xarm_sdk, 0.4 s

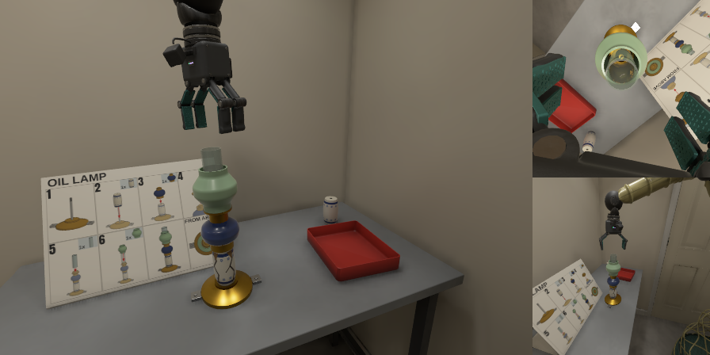R 845 -12 369, 1 0 -100, 92 39 1, 112. Base. Camera 352 82 422, 88 -36 -30, -39 -92 -5
arm.set_servo_cartesian([844.9, -12.0, 369.4, 179.5, 0.1, 112.7])
arm.set_gripper_position(849)
base.move(0.0, 0.0, 0.0)

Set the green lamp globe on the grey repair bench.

arm.set_servo_cartesian([838.9, -3.2, 349.9, 179.5, 0.0, 105.2])
base.move(0.3, 0.0, 0.0)
